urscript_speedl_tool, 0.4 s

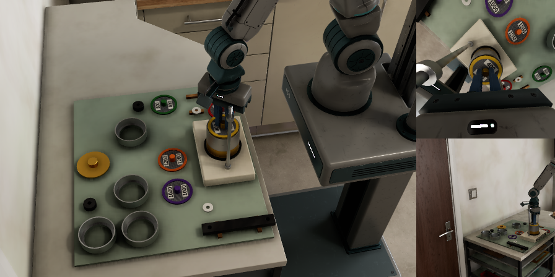R 38 929 840, 0 100 0, -90 0 43, 13. Base. Camera 1059, 0 76 65, 100 0 0

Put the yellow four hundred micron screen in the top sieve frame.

speedl(in_tool([0.001, 0.000, 0.036, 0.00, 0.00, 0.00]), a=5)
rq_move(255)
set_base([0.000, 0.000, 0.000])
